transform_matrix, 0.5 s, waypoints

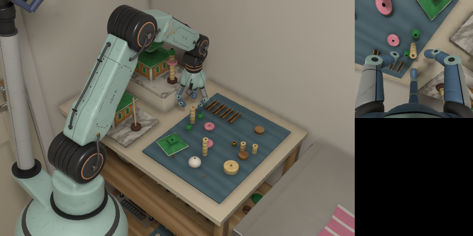R 506 69 112, 0 0 -100, -8 100 0, 51, tips 0 -33 147, 29 17 146, -29 17 147. Base. Camera -419 -787 1180, 52 53 -67, 71 -70 0
matrix: -0.997 -0.077 0.004 0.506 -0.077 0.997 0.004 0.069 -0.004 0.003 -1.000 0.112; gripper: 0.051; thumb: 0.000 -0.033 0.147; index: 0.029 0.017 0.146; middle: -0.029 0.017 0.147
base: 0.000 0.000 0.000

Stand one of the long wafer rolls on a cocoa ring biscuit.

matrix: -0.997 -0.077 -0.002 0.507 -0.077 0.997 -0.003 0.069 0.002 -0.003 -1.000 0.070; gripper: 0.035; thumb: 0.000 -0.024 0.147; index: 0.022 0.013 0.146; middle: -0.021 0.012 0.147
